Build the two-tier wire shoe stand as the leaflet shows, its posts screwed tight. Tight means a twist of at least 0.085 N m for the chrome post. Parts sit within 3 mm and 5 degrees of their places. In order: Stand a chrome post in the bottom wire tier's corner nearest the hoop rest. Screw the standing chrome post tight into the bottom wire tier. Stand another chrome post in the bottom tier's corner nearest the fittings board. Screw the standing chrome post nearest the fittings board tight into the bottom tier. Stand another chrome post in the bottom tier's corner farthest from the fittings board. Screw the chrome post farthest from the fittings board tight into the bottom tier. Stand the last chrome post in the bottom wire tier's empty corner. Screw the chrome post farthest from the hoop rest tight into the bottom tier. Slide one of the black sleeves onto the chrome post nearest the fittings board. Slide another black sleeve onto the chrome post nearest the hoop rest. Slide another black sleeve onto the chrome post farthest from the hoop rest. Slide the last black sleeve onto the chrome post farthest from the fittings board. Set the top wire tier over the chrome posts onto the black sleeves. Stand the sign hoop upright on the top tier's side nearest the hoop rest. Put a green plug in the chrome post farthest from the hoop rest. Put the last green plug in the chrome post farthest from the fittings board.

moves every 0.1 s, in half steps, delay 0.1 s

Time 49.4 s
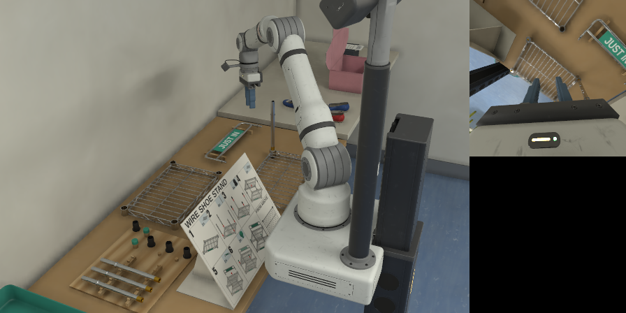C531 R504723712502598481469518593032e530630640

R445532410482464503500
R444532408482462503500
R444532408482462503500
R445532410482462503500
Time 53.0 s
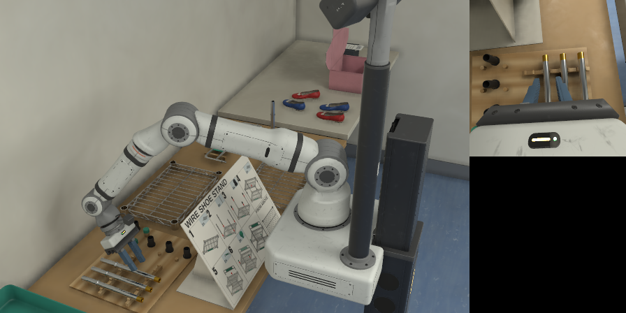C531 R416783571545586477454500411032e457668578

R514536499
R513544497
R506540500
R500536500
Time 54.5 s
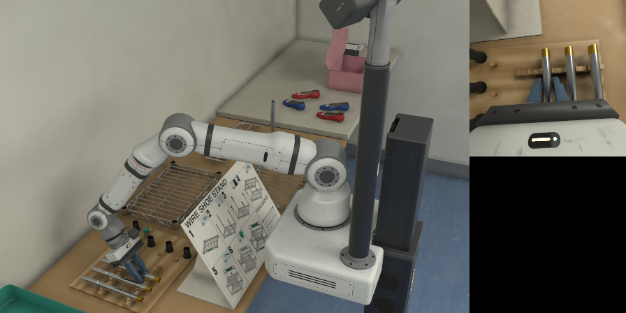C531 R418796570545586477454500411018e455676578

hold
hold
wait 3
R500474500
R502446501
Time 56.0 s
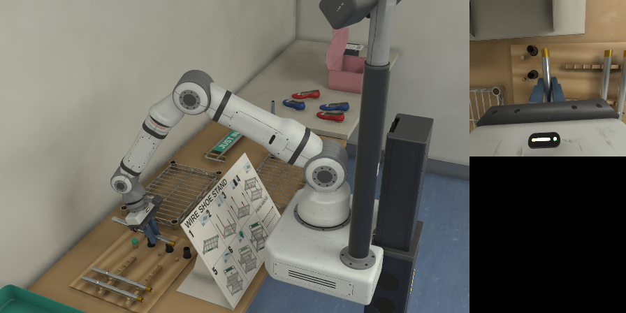C531 R428778597529596496462507408015e466649586

R539486606518486523500
R540486604515486523500
R541484604514488524500
R540484604514490524500
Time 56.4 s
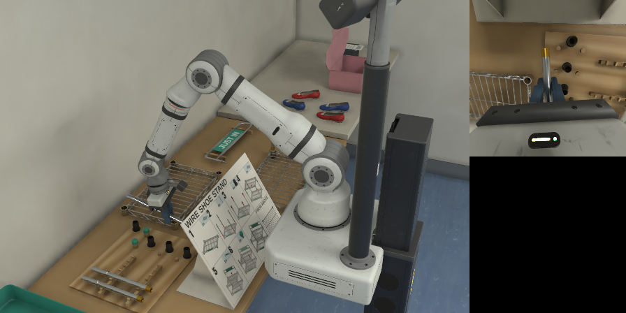C531 R437775619511599509470512405015e476638596

R539484603512490526500
R539484603511490527500
R539482603511492527500
R540482601511492527500
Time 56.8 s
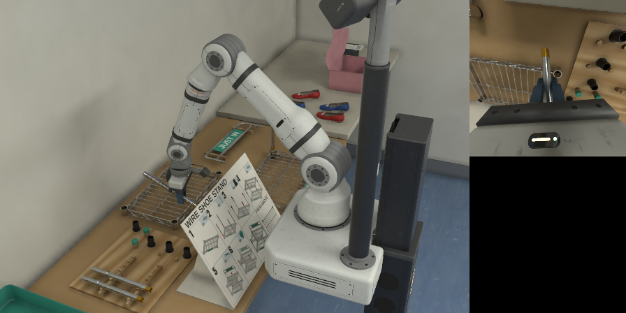C531 R445772641491598517474514404015e487632607

R539480603511492527500
R539480603511494527500
R539478603512494529500
R539478603511492530500
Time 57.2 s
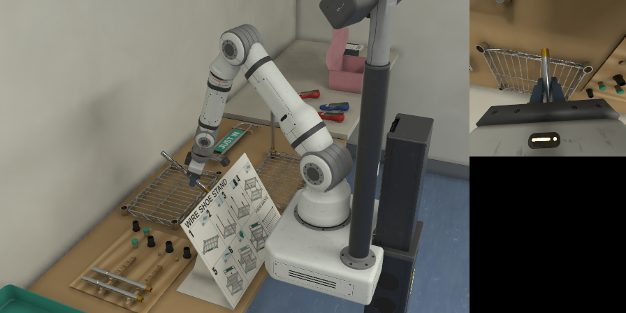C531 R453768663471593524476517404015e498629619

R543478601511492530500
R552478593510490532500
R567480572510488535500
R583482544506486536500
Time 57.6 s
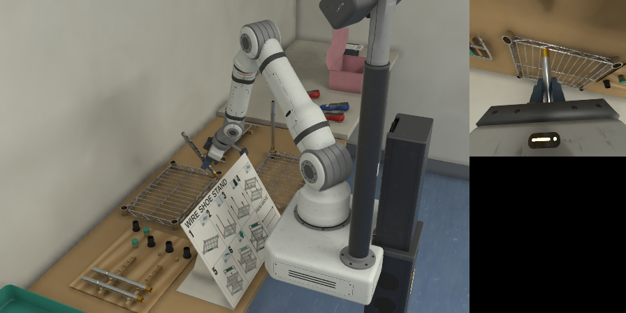C531 R463764683448581527479519404015e512630632

R594486506500486534500
R597490474494488532500
R595494452489492532500
R590498445487496531500
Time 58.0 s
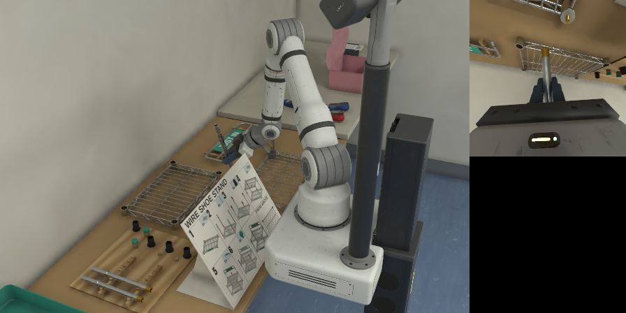C531 R483761683428566521483513402015e530632643

R574514449487500528500
R552532460488502527500
R522544477492500516500
R499544494
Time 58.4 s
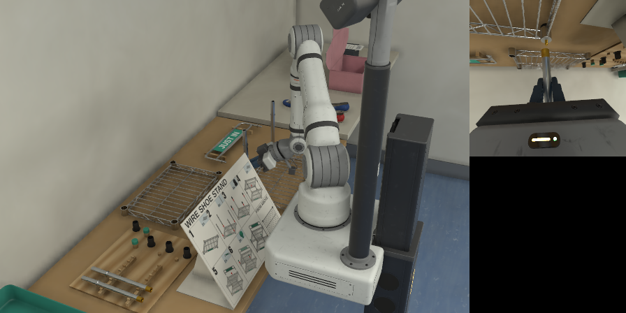C531 R497765674416552516482501402015e546640652

R492528501500500500500
hold
hold
hold
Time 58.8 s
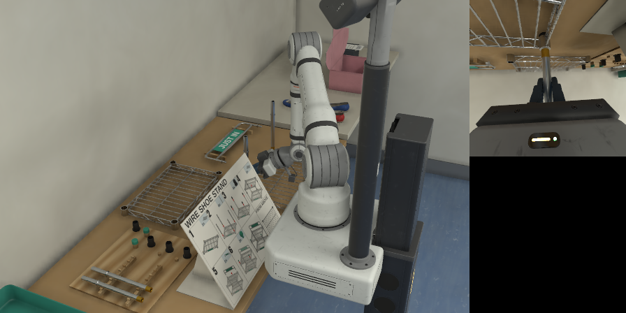C531 R496770674415551516482500402015e547647657

hold
R492496504
R485490506499498502500
R488492505
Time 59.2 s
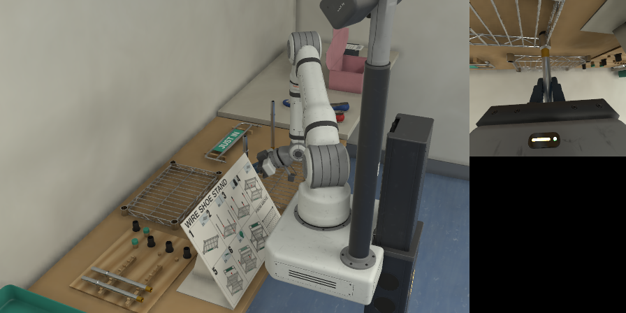C531 R495770674415551516482500402015e546647656

hold
hold
hold
hold
R497500500
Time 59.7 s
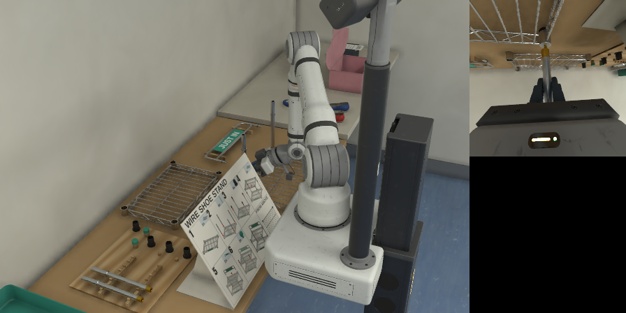C531 R494769675415550515483500402015e545646656

R494502501
R490502502
R489502501
R489502501
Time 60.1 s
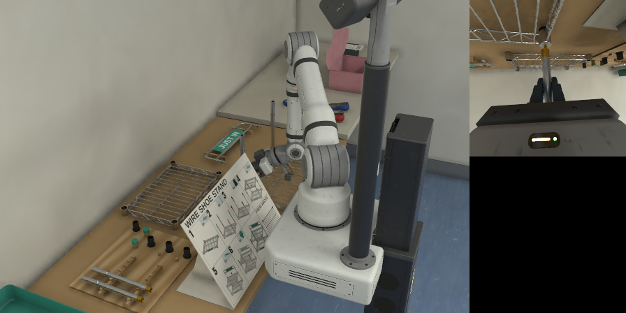C531 R493770675415550515483500402015e544647656

R490502502
R490502502
R490502502
R489502501
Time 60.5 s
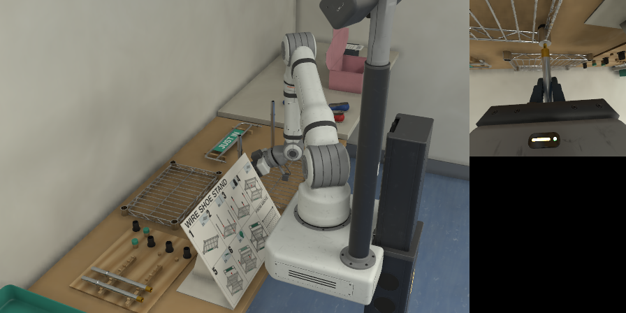C531 R491770675415551515483500402015e542647656

R489502501
R492504501
R496506502
R500508500
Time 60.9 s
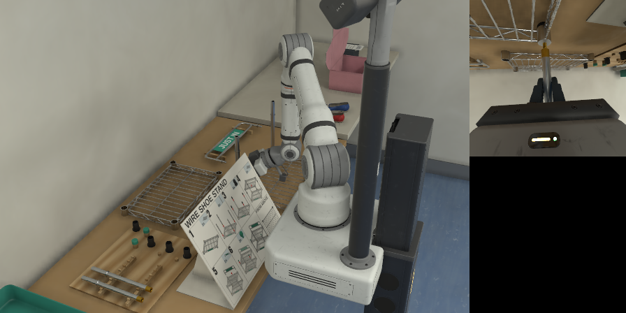C531 R488771675415551515483500402015e540648656

R501508498
R503508500
R500500500500500500500
hold
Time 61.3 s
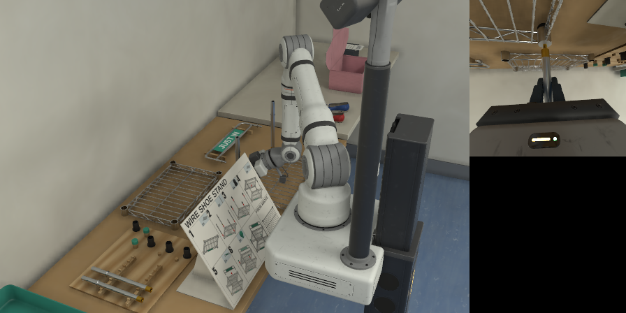C531 R489772675414549515483500401015e540649657

R500500500500500497500
R500500500
hold
hold
hold
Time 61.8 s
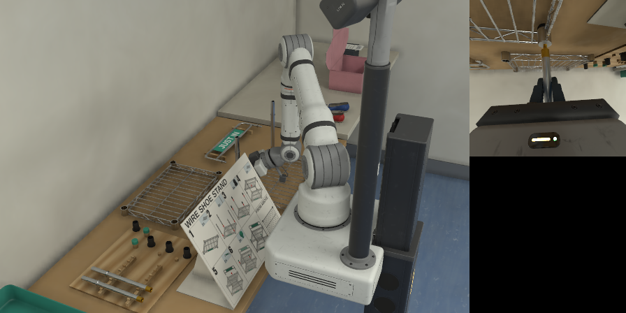C531 R488772675415551515483500401015e540649657

R500498500498502499500
R497498500
R497500500
R498506499
R500510500
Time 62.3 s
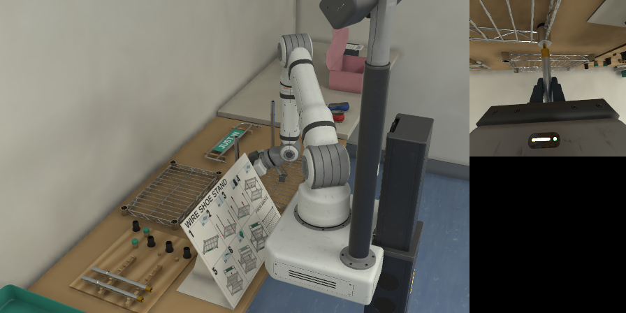C531 R488772676415551515482499402015e539648657

R501512498
R503510500
R503508500
R502506501
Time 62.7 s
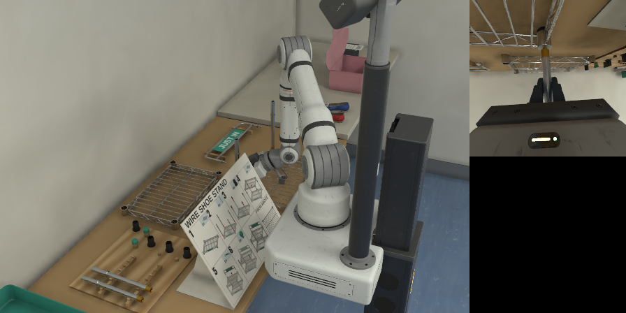C531 R488774675415551515482499402015e539651658

hold
R500500500
hold
hold
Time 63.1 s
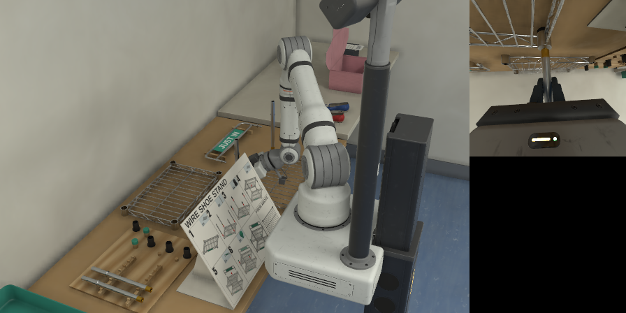C531 R488774675415551515482499402015e539651658

hold
hold
hold
R502500501500500500516
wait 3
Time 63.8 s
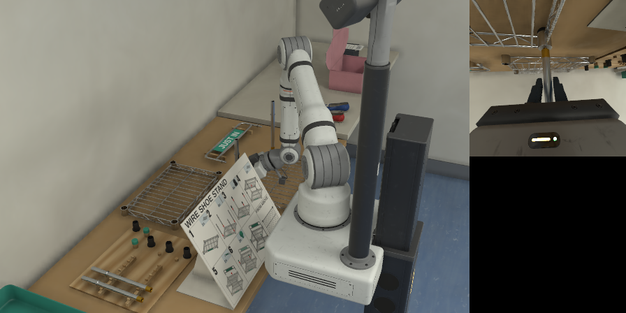C531 R488774676415551515482499402026e539651658

hold
hold
R500486500
R501460498
R501430498
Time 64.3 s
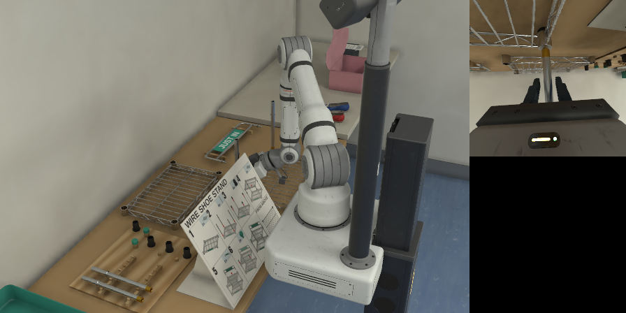C531 R488773676415551515482499402031e539650657

R501406498497500500500
R501392498
R501388498
R500388500501502498500
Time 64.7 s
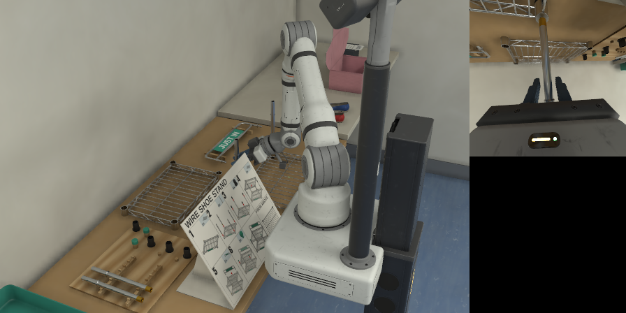C531 R488755676415551515482498402031e541633646

R500390503502504494500
R500408503506512487500
R502436507512522476500
R504464508513530469500
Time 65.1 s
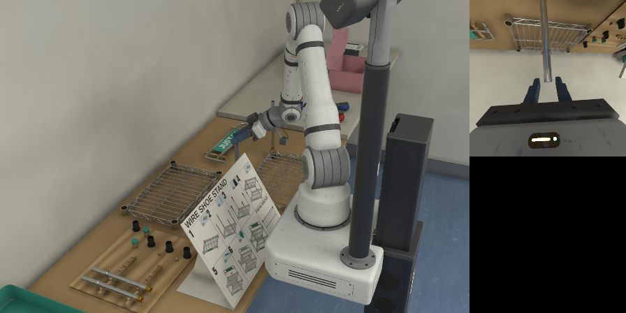C531 R489733676419555520477501403031e543615626

R505482509510532466500
R506490508507534464500
R508490506504534464500
R507490504497534466500
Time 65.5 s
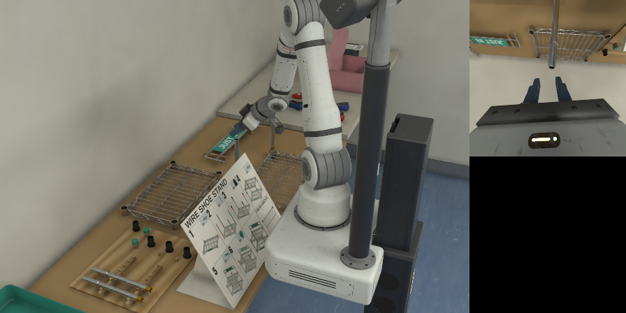C531 R490727678441570541458516411031e540606608

R509490505490534468500
R508492506491530474500
R506496502491522482500
R503500497491516489500
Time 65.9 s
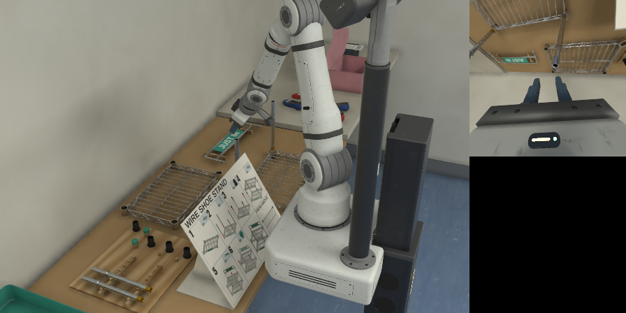C531 R491725679469582548443524422031e537603599

R503502497489512491500
R503502500488512493500
R503502500486514491500
R503504500481522489500
